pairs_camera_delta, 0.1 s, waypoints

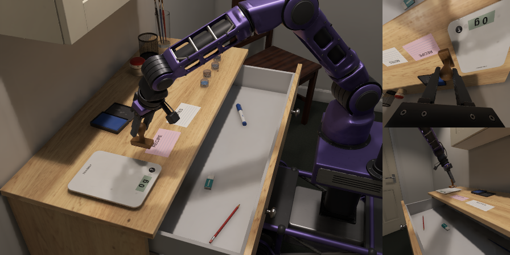R -146 5 1131, -29 55 79, -70 44 -56, 30. Camera 964, -1 -79 -61

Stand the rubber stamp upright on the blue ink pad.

position x=-37 y=-21 z=+28 rotation rx=+0.2 ry=-1.1 rz=-1.1 grip=-30
